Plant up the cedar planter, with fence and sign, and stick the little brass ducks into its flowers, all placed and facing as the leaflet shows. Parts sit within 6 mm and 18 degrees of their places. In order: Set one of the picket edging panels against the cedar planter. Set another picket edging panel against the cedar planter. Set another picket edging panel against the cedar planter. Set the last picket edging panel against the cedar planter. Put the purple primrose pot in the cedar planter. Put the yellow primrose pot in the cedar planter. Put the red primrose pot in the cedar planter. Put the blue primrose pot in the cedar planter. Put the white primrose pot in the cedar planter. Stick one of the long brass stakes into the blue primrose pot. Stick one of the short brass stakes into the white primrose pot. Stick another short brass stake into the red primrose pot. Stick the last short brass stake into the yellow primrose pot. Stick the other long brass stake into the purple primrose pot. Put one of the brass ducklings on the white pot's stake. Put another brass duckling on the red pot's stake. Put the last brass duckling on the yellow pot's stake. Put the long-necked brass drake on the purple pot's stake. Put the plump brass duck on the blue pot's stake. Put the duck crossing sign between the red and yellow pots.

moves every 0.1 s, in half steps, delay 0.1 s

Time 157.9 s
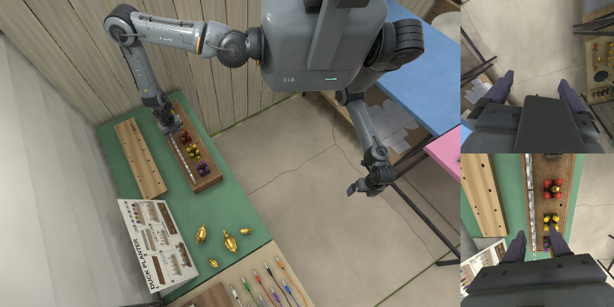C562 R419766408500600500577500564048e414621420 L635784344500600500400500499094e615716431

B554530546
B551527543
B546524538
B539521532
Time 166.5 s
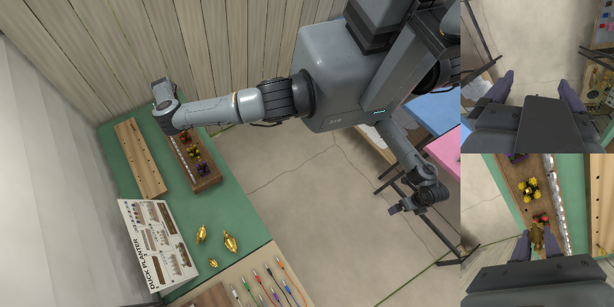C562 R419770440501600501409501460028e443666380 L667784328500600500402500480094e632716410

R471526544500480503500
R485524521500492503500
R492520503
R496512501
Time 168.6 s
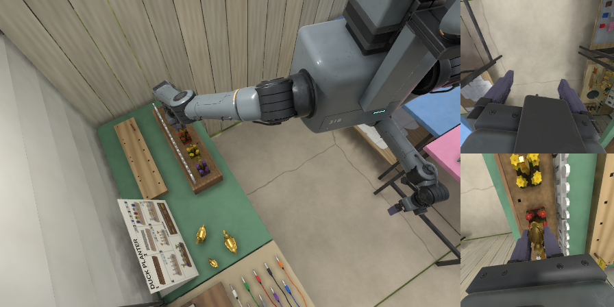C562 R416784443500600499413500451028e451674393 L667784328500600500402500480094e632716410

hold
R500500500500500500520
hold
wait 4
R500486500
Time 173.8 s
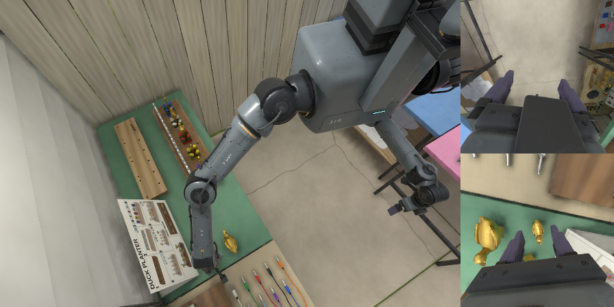C562 R459815279499600500438500421054e466685322 L667784328500600500402500480094e632716410

R490554507501500499460
R497546503501500499460
R500530500499500501460
R497514497499500501500
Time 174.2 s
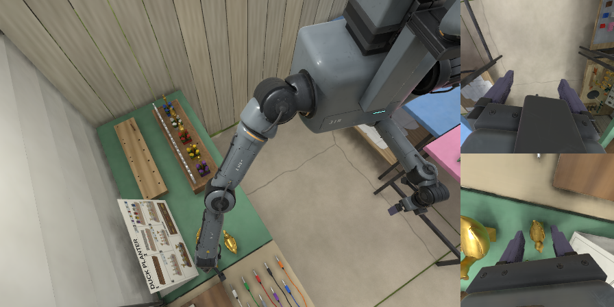C562 R458825280500600500438500421041e481695319 L668784328500600500402500480094e632716410

R497504500500500500460
R500500497500500500471
R499500501
hold
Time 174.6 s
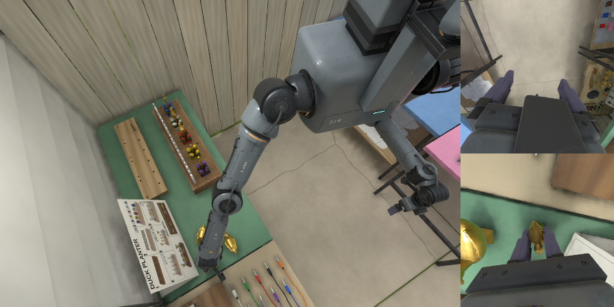C562 R458825279500600500438500421028e484696319 L667784328500600500402500480094e632716410

hold
hold
R500480503
R500454503
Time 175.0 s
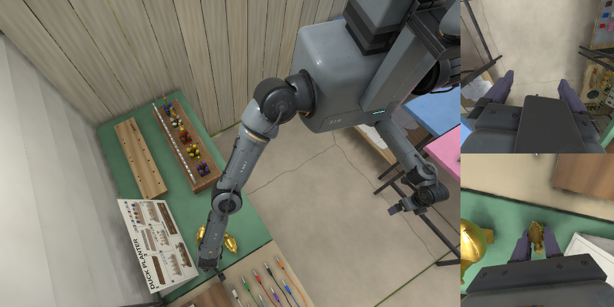C562 R459824280500600501438501421028e478694320 L668784328500600500402500480094e632716410

R490430504e396436538
R493420518500502500500e403434548
R495414528
R492406534499502499500
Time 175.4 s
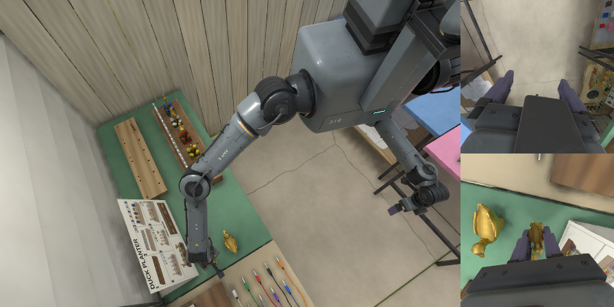C562 R457807284499600500438499422028e457678330 L667784328500600500402500480094e632716410

R489406545500504497500
R484422565501506499500
R483442584501508499500
R480458595501508499500
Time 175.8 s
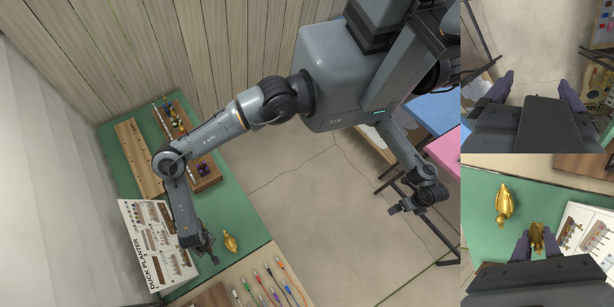C562 R454790298500600500434500424028e443659339 L667784328500600500402500480094e632716410

R477466601500508500500
R479468602500508500500
R479468602501508499500
R477468601501508499500
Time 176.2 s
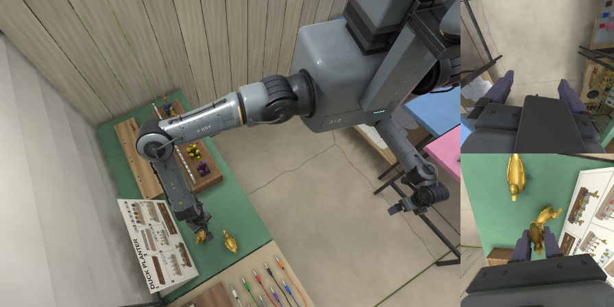C562 R450782320500600500430500429028e438642345 L667784328500600500402500480094e632716410

R477468601500508500500
R477468601500508500500
R477468601499508499500
R477468601499508499500
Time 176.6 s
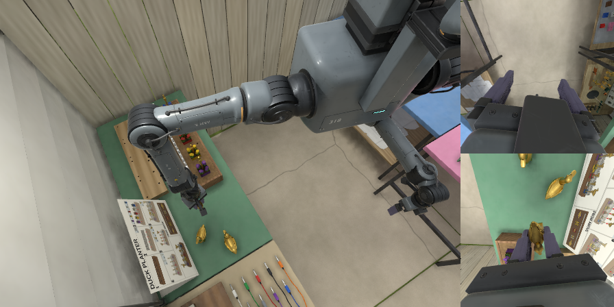C562 R445775343500600500426500433028e438630346 L667784328500600500402500480094e632716410

R479468602500508500500
R480468601500508500500
R477468601500508500500
R477468601501508499500
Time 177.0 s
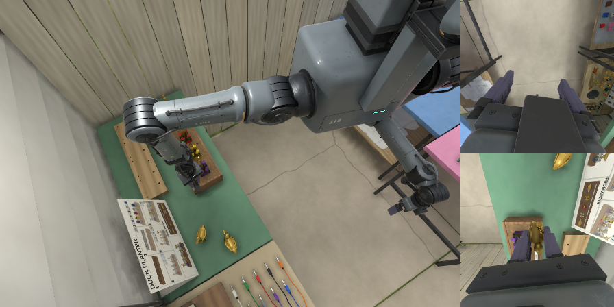C562 R440768365500600500421500438028e438625346 L667784328500600500402500480094e632716410

R477470601500508500500
R477476604500508500500
R477482606500510500500
R476490605500510500500
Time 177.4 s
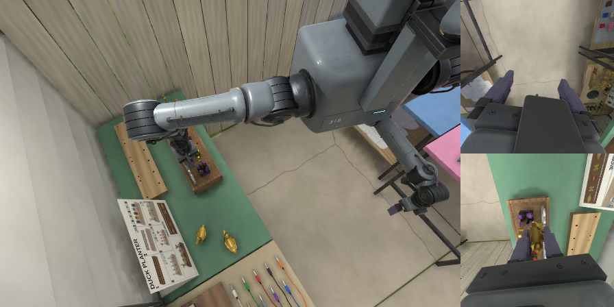C562 R435762388500600500417500444028e437629348 L667784328500600500402500480094e632716410

R477502604500508500500
R479518602500508500500
R480534598501508501500
R481546588501506501500
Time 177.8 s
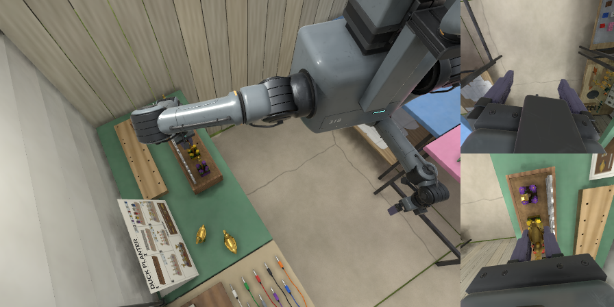C562 R431766411501600500414501449028e437646357 L667784328500600500402500480094e632716410

R485548569499506501500e513582547
R492540543e512558537
R496532516e509530517
R494518506
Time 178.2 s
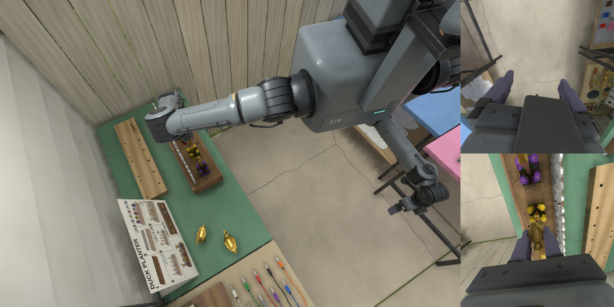C562 R429775421500600500413500451028e439659365 L667784328500600500402500480094e632716410

R499510499
hold
hold
hold
R507504487
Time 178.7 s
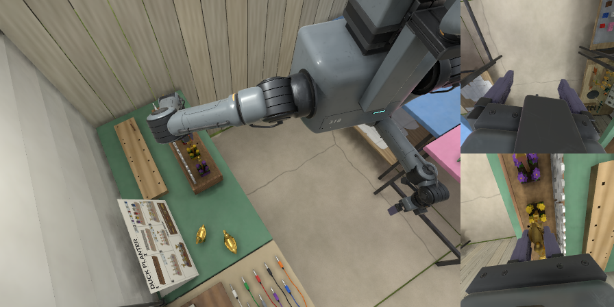C562 R429776421500600500413500451028e439660365 L667784328500600500402500480094e632716410

R514508477500502500500
R510512481
R503516494
R500516503
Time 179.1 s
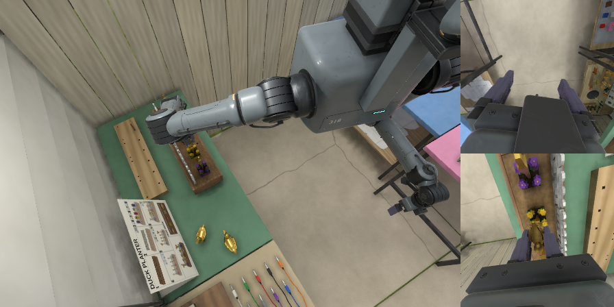C562 R430779418500600500412500452028e439660364 L667784328500600500402500480094e632716410

R500516503
R500518503
R500520503
R499512501
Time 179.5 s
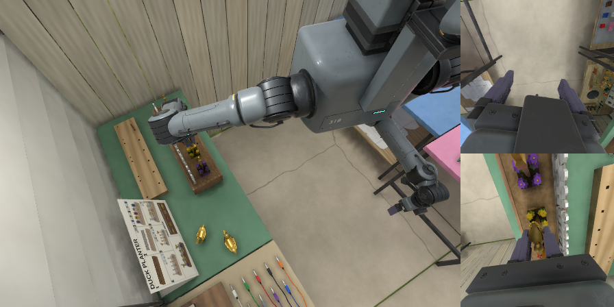C562 R430783418500600500412500452028e440663365 L667784328500600500402500480094e632716410

R499504501
hold
hold
R500500500500500500520
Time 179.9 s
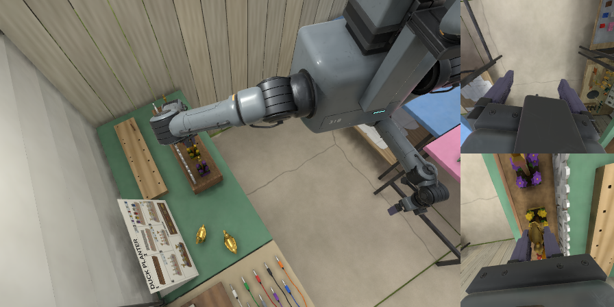C562 R430784418500600500412500452028e441663366 L667784328500600500402500480094e632716410

hold
hold
hold
hold
hold
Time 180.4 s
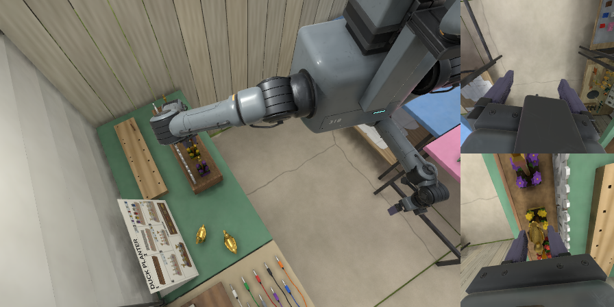C562 R430784418500600500412500452048e441663366 L667784328500600500402500480094e632716410

R500496500
R500472500
R500446497
R500434480500504500500
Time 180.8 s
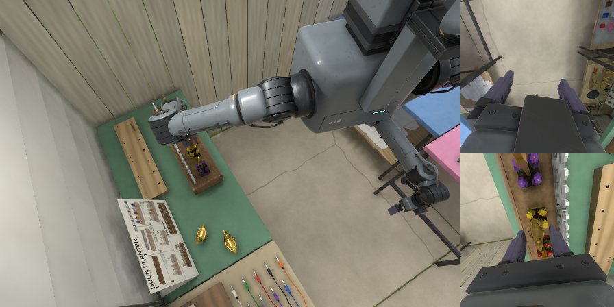C562 R430778418500600500412500452048e439659364 L667784328500600500402500480094e632716410

R505436458500508500524
R508456426500512500500
R512480405501516499500
R513492395500518497500
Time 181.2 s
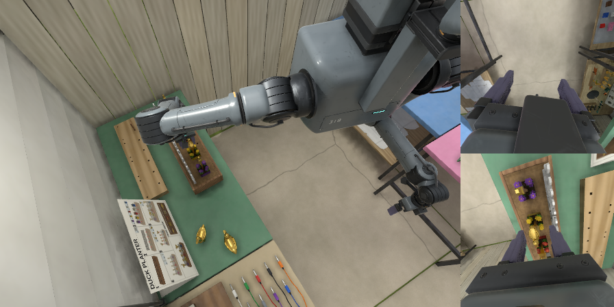C562 R432768404500600500408500460063e437643354 L667784328500600500402500480094e632716410

R511496394500518500500
R511502397500518500500
R511508397500518500500
R510518398500518500500
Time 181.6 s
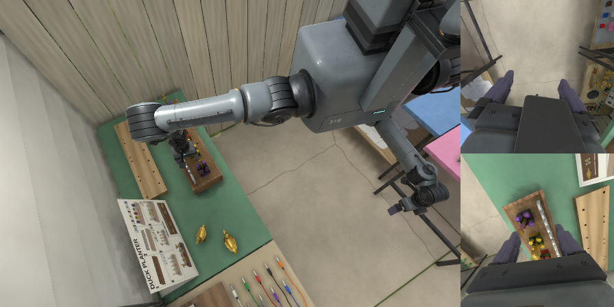C562 R434768380500600500404500474072e437630348 L667784328500600500402500480094e632716410

R512526399500516500500
R512532399500516500500
R510534401500518500500
R512534402501518499500
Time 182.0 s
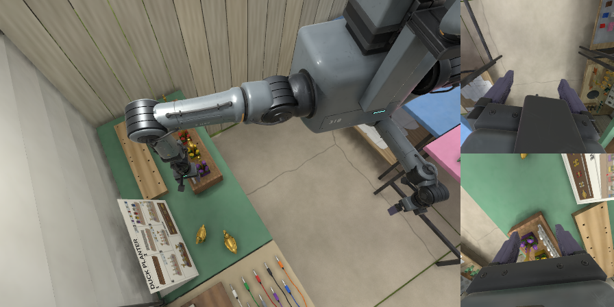C562 R436775358500600500401500487072e437630347 L667784328500600500402500480094e632716410

R512534402500516500500
R510534401500516500500
R510536401500516500500
R510536401500518500500
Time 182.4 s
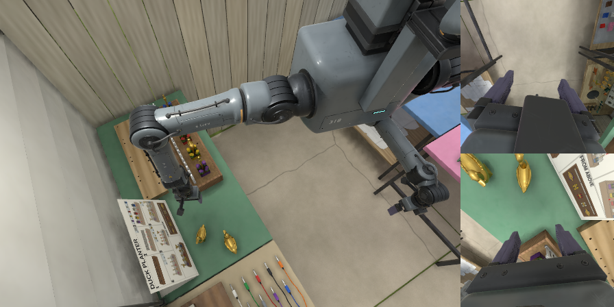C562 R438782336500600500400500499072e438638346 L667784328500600500402500480094e632716410

R512534402500518500500
R512534402500516500500
R512534402501516501500
R512534408500516503500
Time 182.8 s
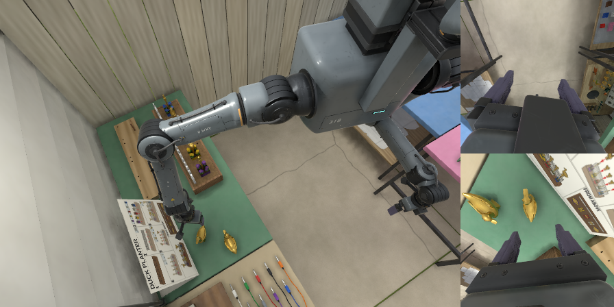C562 R440790314501600501401501513072e440651343 L667784328500600500402500480094e632716410

R509534419499514501500
R504532450500508500500
R503526477500504500500
R500518494
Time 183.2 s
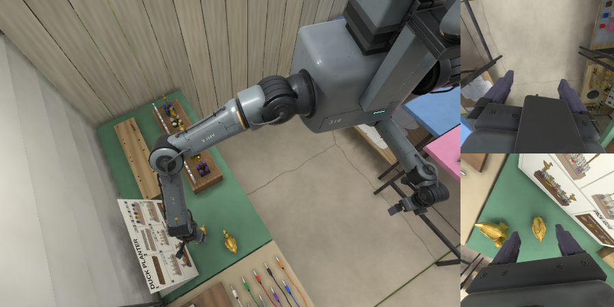C562 R442797302500600500402500520072e444662340 L667784328500600500402500480094e632716410

R500512500
hold
hold
hold
R503516517e503504497
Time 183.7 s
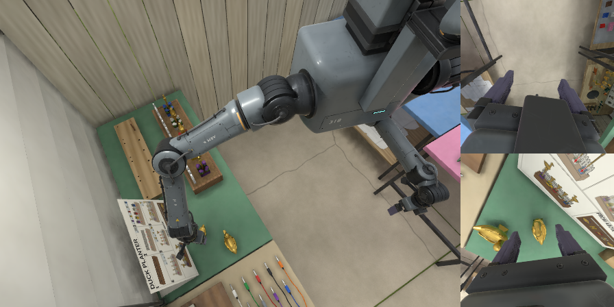C562 R442799302500600500402500520072e445664339 L667784328500600500402500480094e632716410

R506534531
R509556531
R506570528
R504572516
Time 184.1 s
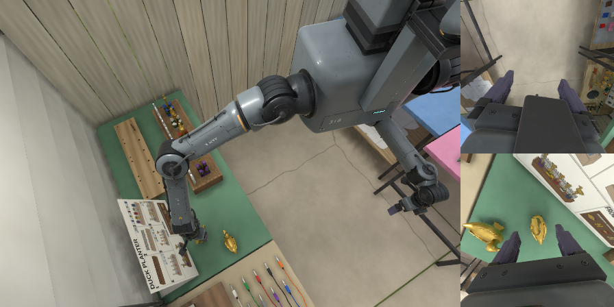C562 R443808308501600500402500520072e448672339 L667784328500600500402500480094e632716410

R500566506499502501460
R500552500499502501460
R500536500501500501460
R499516499
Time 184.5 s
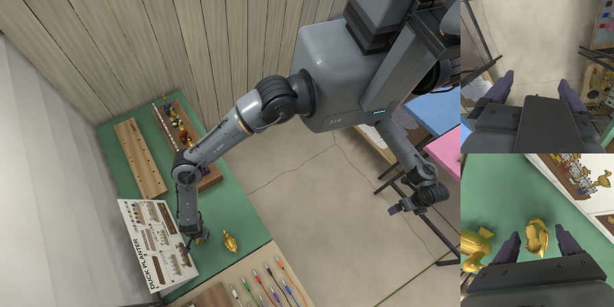C562 R443821309500600500402500521069e456684338 L667784328500600500402500480094e632716410

R500504500500500500460
R499500501500500500460
R500500500500500500490
R500500500500500500490
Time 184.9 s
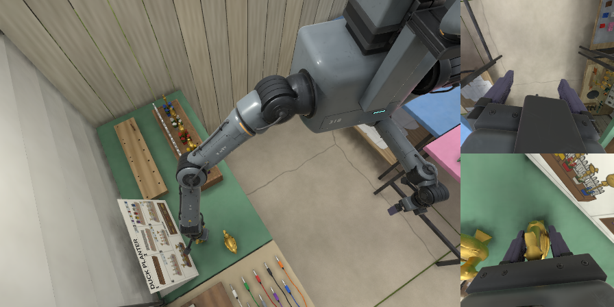C562 R443822309500600500402500521046e457684338 L667784328500600500402500480094e632716410

R500500500500500500490
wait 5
R500472503
R500446506500506500500
R493444518499518501500
R500454534500530500500
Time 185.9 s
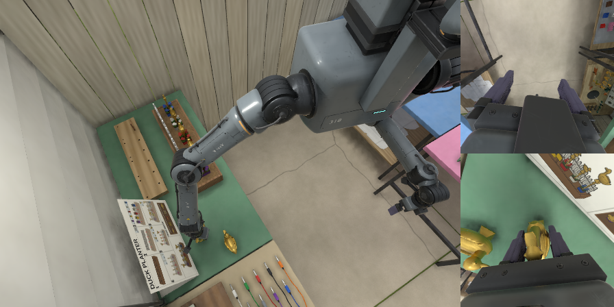C562 R443815310500600500403500524046e450675340 L667784328500600500402500480094e632716410

R505462544501536499500
R501464542500536500500
R499464541500536500500
R501464542500536500500
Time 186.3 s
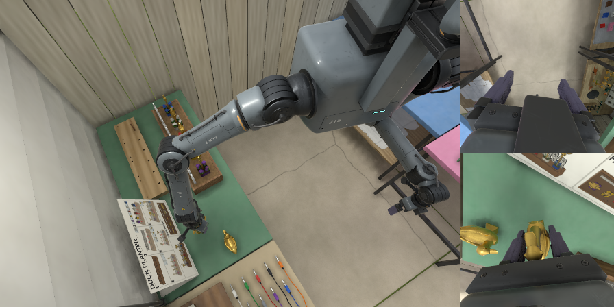C562 R444807319500600500413500549046e443664345 L667784328500600500402500480094e632716410

R500464540500536500500
R500464540500536500500
R501464542500536500500
R502464544500536500500
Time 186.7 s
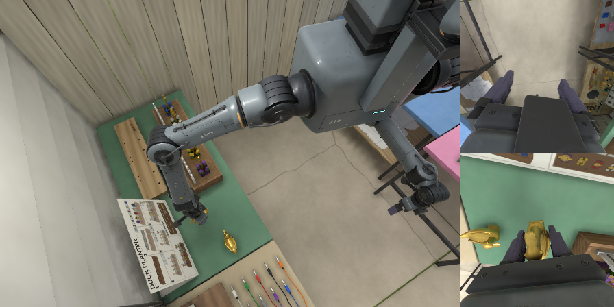C562 R444799328499600500430500572046e440654347 L667784328500600500402500480094e632716410

R501464542500536500500
R499464541501536499500
R501464542501536499500
R501464542500536500500
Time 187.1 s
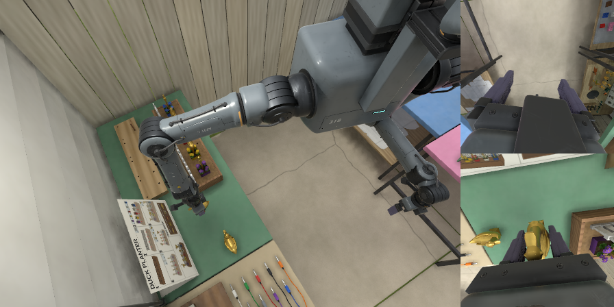C562 R444791338500600500453500588046e438645347 L667784328500600500402500480094e632716410

R501464542500536500500
R501464542500536500500
R501464542500536500500
R502464541500536500500
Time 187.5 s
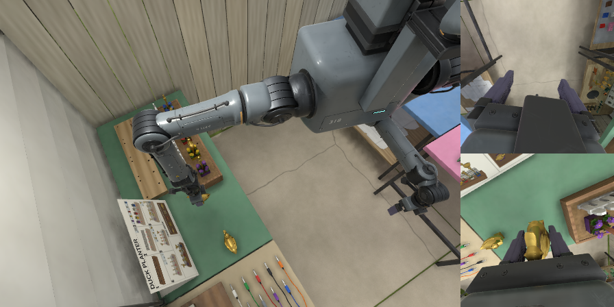C562 R445783347500600500480500598046e438637346 L667784328500600500402500480094e632716410

R501464542500536500500
R501464542500536500500
R502464544500536500500
R501464542500536500500
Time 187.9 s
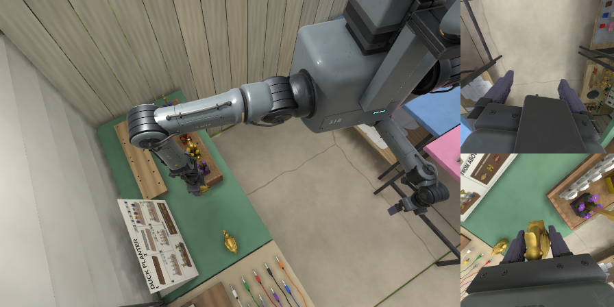C562 R445775357499600500508500600046e438630345 L667784328500600500402500480094e632716410

R501464542500536500500
R501464542500536500500
R502464541500536500500
R502464541500536500500
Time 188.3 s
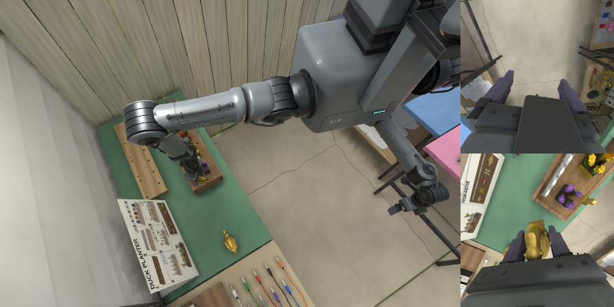C562 R445767366499600500535500594046e439625344 L667784328500600500402500480094e632716410

R501466542500536500500
R501468542499536499500
R501474542499536499500
R501482542501536499500
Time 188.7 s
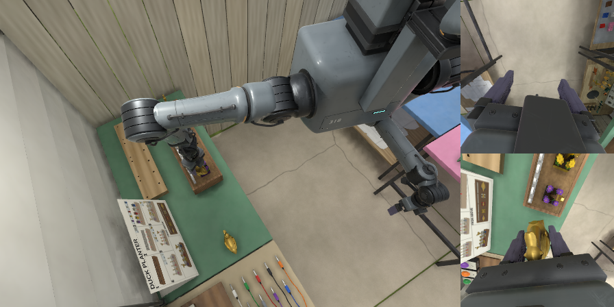C562 R446760376500600500560500580046e439622344 L667784328500600500402500480094e632716410

R501490542501536499500
R502494541500536500500
R502494541500534500500
R500496537500530500500
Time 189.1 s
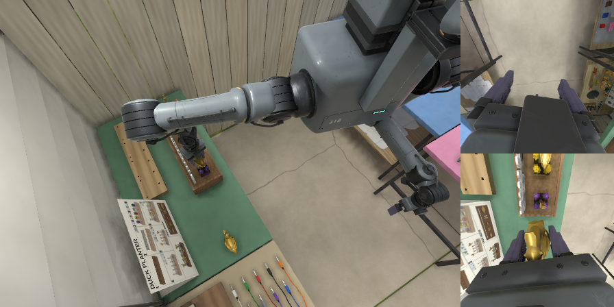C562 R446758385500600500580500560046e438625345 L667784328500600500402500480094e632716410

R499506524500520500500
R502518513500510500500
R500518506
R499510501
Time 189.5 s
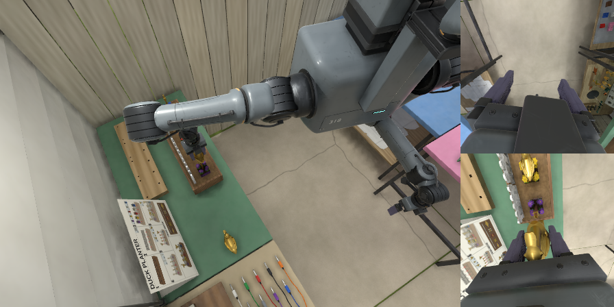C562 R446760390501600500587499549046e437630347 L667784328500600500402500480094e632716410

hold
R500500500
hold
R500498500500502500500
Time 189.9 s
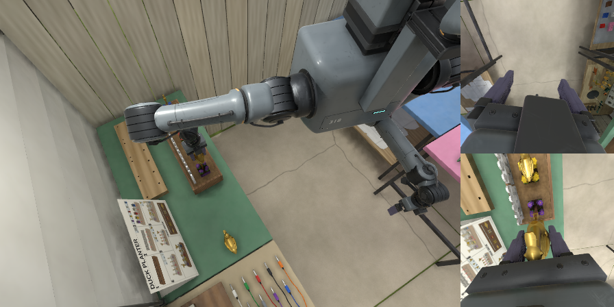C562 R446761390501600500587499549046e437630347 L667784328500600500402500480094e632716410

hold
hold
R492504514
R485508524497498500500
